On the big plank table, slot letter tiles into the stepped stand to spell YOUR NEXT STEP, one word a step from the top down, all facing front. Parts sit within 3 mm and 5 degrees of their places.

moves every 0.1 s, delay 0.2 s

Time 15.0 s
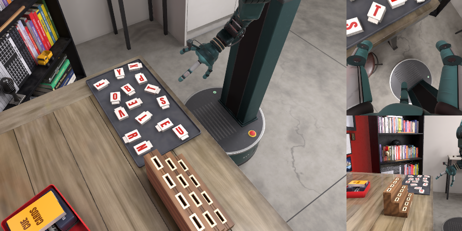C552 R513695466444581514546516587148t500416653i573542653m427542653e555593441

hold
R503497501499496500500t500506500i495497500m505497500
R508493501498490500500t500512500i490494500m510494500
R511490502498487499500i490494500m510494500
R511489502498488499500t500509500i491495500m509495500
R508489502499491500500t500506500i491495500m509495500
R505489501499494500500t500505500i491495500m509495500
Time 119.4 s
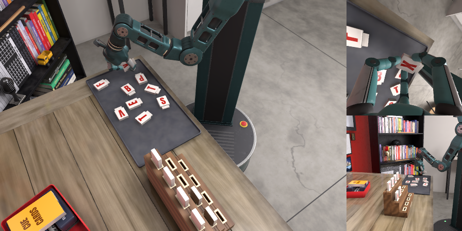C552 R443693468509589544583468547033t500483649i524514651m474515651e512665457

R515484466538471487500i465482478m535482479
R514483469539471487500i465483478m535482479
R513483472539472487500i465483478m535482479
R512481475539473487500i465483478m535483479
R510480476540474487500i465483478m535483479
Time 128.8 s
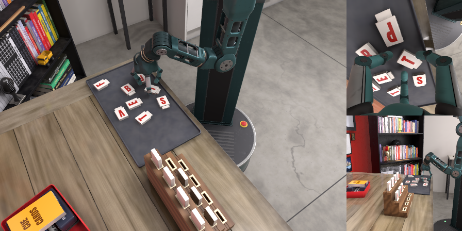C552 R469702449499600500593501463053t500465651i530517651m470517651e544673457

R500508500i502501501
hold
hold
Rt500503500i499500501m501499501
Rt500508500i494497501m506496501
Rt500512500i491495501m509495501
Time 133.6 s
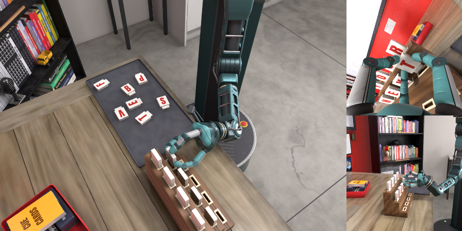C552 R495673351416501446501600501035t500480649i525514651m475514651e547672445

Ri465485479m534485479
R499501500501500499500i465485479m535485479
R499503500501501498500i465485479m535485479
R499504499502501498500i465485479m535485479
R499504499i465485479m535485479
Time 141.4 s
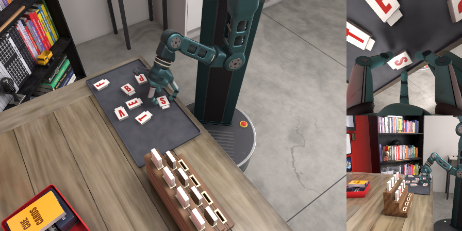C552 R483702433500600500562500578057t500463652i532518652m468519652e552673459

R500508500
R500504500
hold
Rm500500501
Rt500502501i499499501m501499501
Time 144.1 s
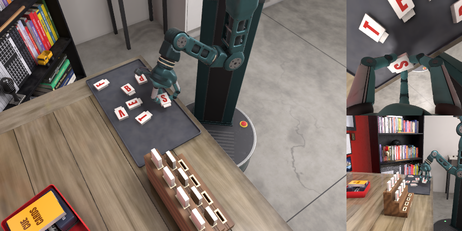C552 R485694425492600503556502583036t500473652i518510649m474515652e551673459

R523491441508479520500t500527486m533479478
R523494440508478522500m533479478
R525494437507477524500m533479478
R530495436506477525500m533479478
R533496437505477525500m533479478
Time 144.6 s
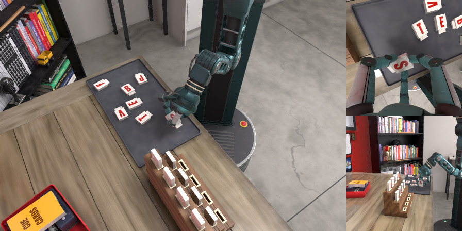C552 R495689395455589509521501598036t500473652i518510649m474515652e549673459

R536497439505476526500m533478478
R538497441505476526500i479488488m533478478
R538496442506476526500m533478478
R536495441506477527500m533478478
R533494439506478528500m533478478
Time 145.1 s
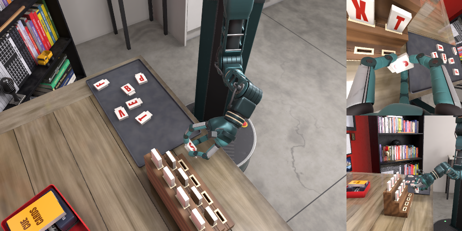C552 R513686360417555488478488597036t500473652i518510649m474515652e549672446

R529494438505478528500m533478478
R525495438506478527500m533478478
R522497439506479526500i479489488m533478478
R518501446505481523500m533478478
R513506457504485518500m533478478
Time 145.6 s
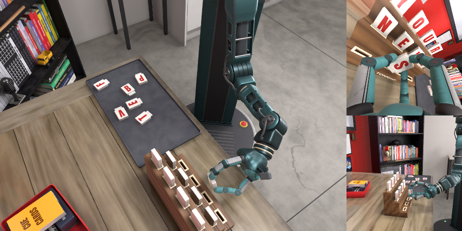C552 R526682331409518462458464583036t500473652i518510649m474515652e554669433

R506514473503490511500m533477478
R501520488i479489489m533477478
R499518498i479489489m533477478
R499509501i479489489m533477477
R499503501i479489488m533477477
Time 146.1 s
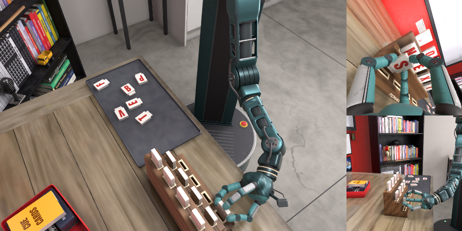C552 R532688315416501446453450573036t500473652i518510650m474515652e557664421

Ri479489488m533477477
Ri480489489m532477478
R499501500501500499500i480489489m532477478
R499502500502501497500t499528486i480489489m532477477
R499503500502501497500t499528486i480489489m533477477
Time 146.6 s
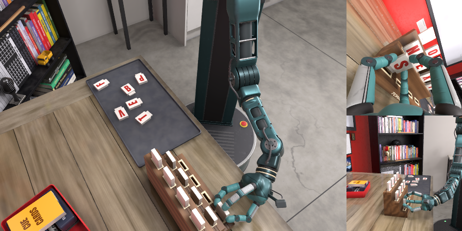C552 R532688315416501446453450573036t500473652i518510650m474515652e557664421

R499503500501501498500t499528486i480489489m532477477
R499505500t499528486m532477478
R499507500500500499500t499528486i480489490m532477478
R500508500t499528486i480490490m532477478
R500507500t499528486i480490490m532477478
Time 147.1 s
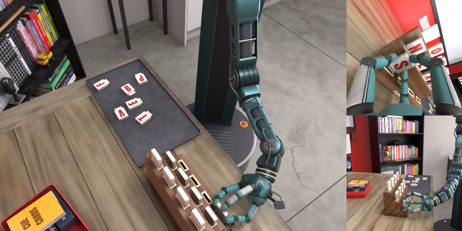C552 R531690315415505447452450572036t500473652i518510650m474515652e557664421

R500505500t499528486i480490489m532477477
R500504500t499528486i480490489m532477477
Ri480490489m532477477
Rt499528486i481490490m532477478
Rt499528486i481490490m532477478
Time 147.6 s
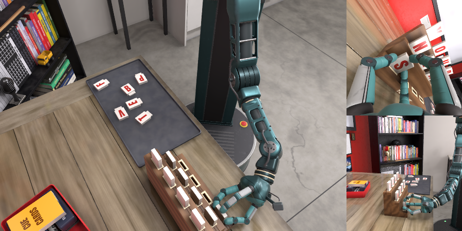C552 R531693315416506447451451572036t500473652i518511650m474515652e557663420

Rt499528486i481490490m532477478
Rt499527487i482490490m531479479
Rt500513495i491495496m516488492
Rt500499500i500500501m500500501
Ri501500500m499500500
Rt500499500i501501500m499501500
Rt500499499i501501499m499501499
Rt500498500i503501500m498501500
Rt500495500i509505501m496502500
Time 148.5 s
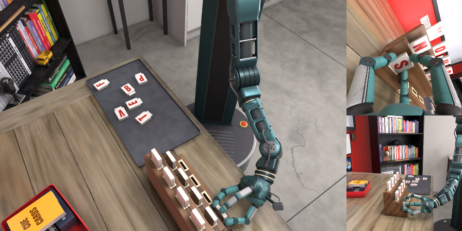C552 R531693315416506447451451572040t500470652i520512651m472516652e557663420

Rt500495500
Rt500497500i507504501
Ri504502501m497502501
Rt500498501i504502501m495503501
R499499500
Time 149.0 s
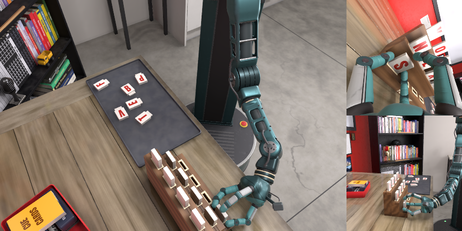C552 R531693315416506447451451572053t500465652i529516652m469518652e557663420

R502498502t500498500m495503500
R507496506
R514494509m497502500
R519492512m501499500
R516491519505500505500m504498500
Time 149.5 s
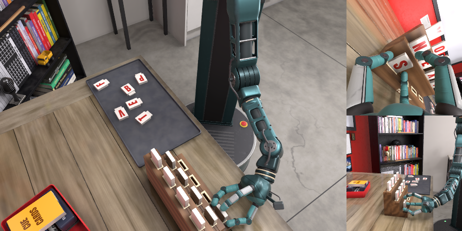C552 R532693316415506447451451572060t500463652i532518653m464521653e557664421

R508489528512500514500
R494488534522500521500m503498500
R482487537529499526500
R473488537534496527500
R468490535537494525500
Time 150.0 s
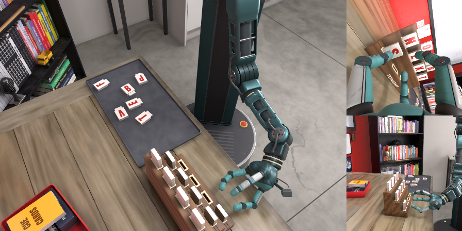C552 R537688327415501447460433562058t500463652i532518653m467519653e558668431

R465492533539491522500
R463494532539489518500
R463495532538486515500
R464495532537484513500
R466496533536482511500
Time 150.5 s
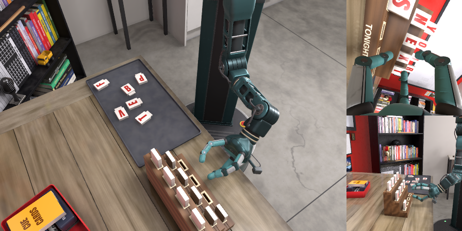C552 R522683345423506436491400502058t500463652i532518653m468519653e551672446

R467496533534481509500
R469498531532480508500
R471500529531479507500
R472504527532478506500
R472506524532476506500
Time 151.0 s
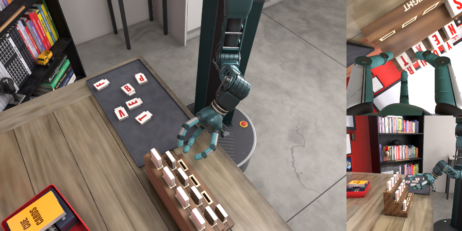C552 R506682361443537426517418446058t500463652i532518653m468519653e548673454

R471510521532475504500
R470514521533473502500
R469516522535472500500
R467517525536470498500
R465514529537469494500
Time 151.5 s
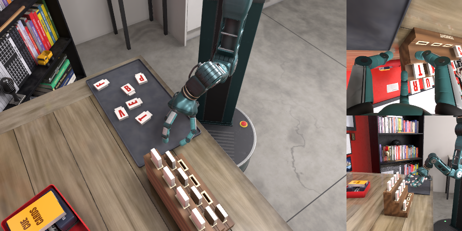C552 R493687374470573438551458425058t500463652i532518653m468519653e543672448

R463511535537469490500
R461505540536469486500
R461500545534469483500
R465497542529473482500
R471499536522479484500
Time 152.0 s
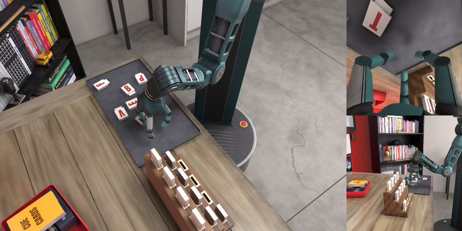C552 R476694392505599487584489447058t500463652i532518653m468519653e526666433

R482506523514487490500
R493516511506494496500
R500517502
hold
hold
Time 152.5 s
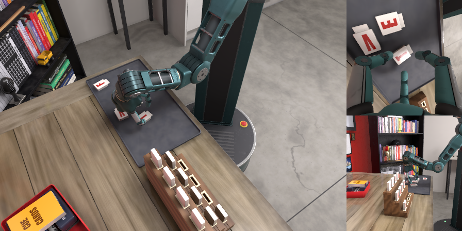C552 R464696408526593525594481471058t500463652i532518653m468519653e514660429

R500500500
Ri501501500
R501502501t500498500i503502500m498501500
R503505501
R503509501501499501500i502501500
R502512500
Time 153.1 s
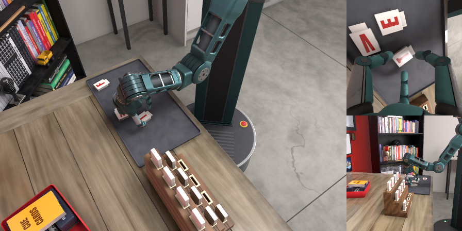C552 R464699408526593525594482471060t500462652i533519653m467519653e515661430

R501512500500500500500
R500509500
R500505500
Ri499499499
Rt500505501i494497500m505497501
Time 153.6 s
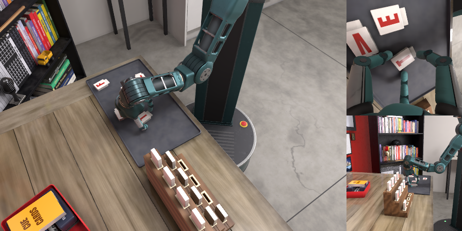C552 R465704408525594525594482472062t500461652i534520653m466519652e516661430

Rt500511501i490494500m510494501
Rt500511500i490494500m510494500
Rt500506499i492496498m508496498
Rt500515494i481489491m520489491
Rt500525488i472484482m531482481
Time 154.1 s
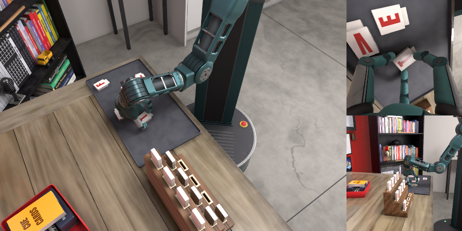C552 R465704408525594525594483472045t500469653i526515653m473516653e516662430

R501499501t500527487i473484483m533481480
R501492500t500528487i483490489m534481479
R500483500i495497500
R500476500i502501504
R500480500t500524490i506503506m530483483
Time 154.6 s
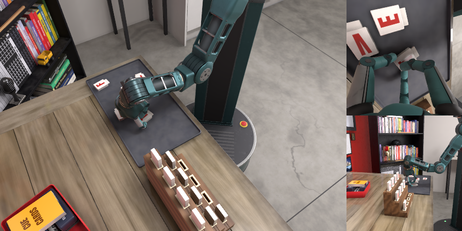C552 R465703408525593525594482472025t500471651i496498635m475514651e516662430

R500490500t500517493i510506507m523487489
Rt500511497i515509509m515491495
Rt500510497i513508507m514492495
Rt500511497i508505504
R507495493498501505500t500512496i502501501m515491494
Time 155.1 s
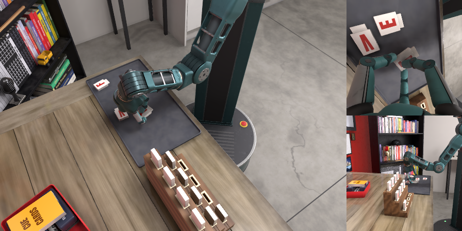C552 R465696408525593525594482472026t500471652i504503644m475515652e515661429

R517488482496502513500t500514495i498499499m517490493
R531483470492504520500t500517493i493496496m521488490
R543481461489505524500t500520492i491495494m524486488
R550479456485505526500t500522491i490494494m527484486
R551478454482505528500t500524490i492495495m529483484
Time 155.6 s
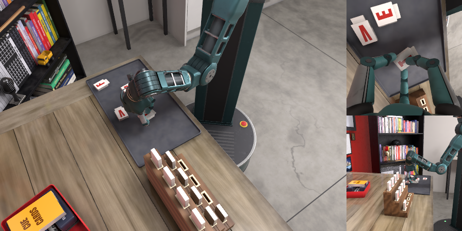C552 R471692402511598519595496470030t500471652i510506646m475515652e522663429

R550480453479504529500t500525489i494496496m532482482
R549483452477504529500t500523489i498499498m530483483
R548490450477503526500t500521491i502501502m528484485
R548498448479502524500t500520492i505503504m526485487
R546505445480502523500t500519492i506503504m525486488
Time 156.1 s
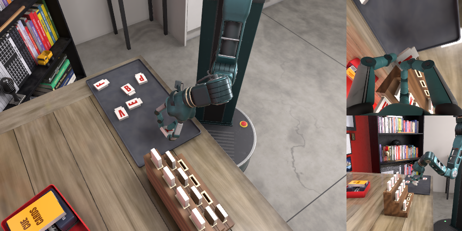C552 R494681377461592489585531457023t500472652i499499639m475515652e543668431

R543508442481501522500t500518492m524486488
R538508442481499520500t500518493m523487489
R532505445482498518500m524487488
R525504451483497516500t500520492i498499499m526485487
R518505460486496512500
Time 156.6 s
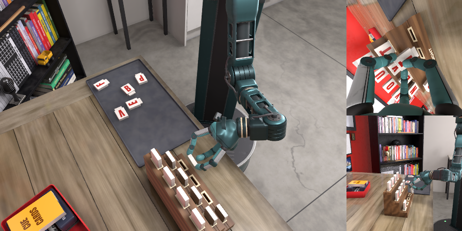C552 R515682348428560464567546442026t500471652i504503643m475515652e555665423

R511510472490496508500
R505517485495497503500
R501519495t500519492i501500500m525486488
R500512500t500514494i506503503m519489491
Rt500508497i512507506m512493495
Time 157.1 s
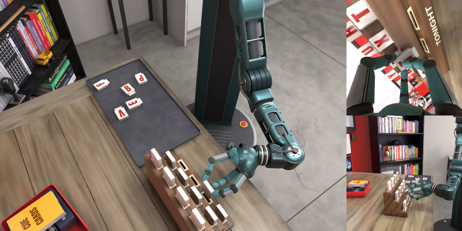C552 R524686330421535450561546436024t500471652i503502643m475515652e562656409

R500501500m512494496
Rt500510497i506503503m513493495
Rt500515495i497498498m518490492
Rt500521492i488493493m525486487
R500503501501499500500t500523490i486492491m528484485
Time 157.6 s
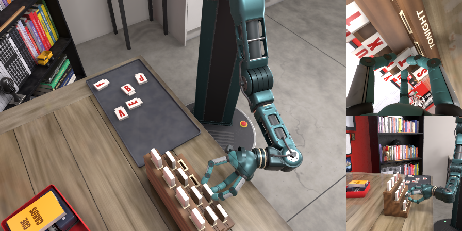C552 R524689330422536450562546436033t500470652i513508648m475515652e563655408

R500506502m528484484
R500508502t500516494i503502502m521488490
R500508501t500510496i512507508m515492494
R500507500501500499500t500510497i513508509m514492495
R500507500i508505505m514492495
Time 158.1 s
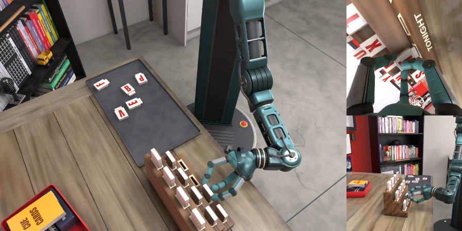C552 R524691330422536449562546437023t500471652i501500640m475515652e562655408

R499506500i502501500m515492494
R499504500t500511496
hold
hold
R500501500t500510497m513493495
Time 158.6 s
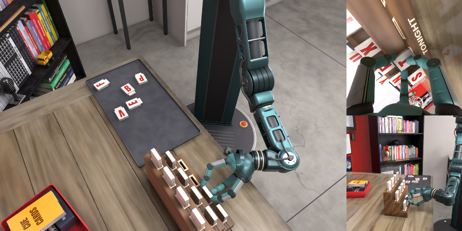C552 R524694330422537449563546437032t500471652i512507647m474515652e563654406

Rt500504499m506497498
Rt500499500m499500500
R500499500502500497500t500499500i501501500
R500497500505500493500t500498500i502501501m499501500
R500496500507500489500t500498500i503502501m499501500
R500495500508500488500t500499500i502501501
R500496501508500488500t500494500i510506502m495503500
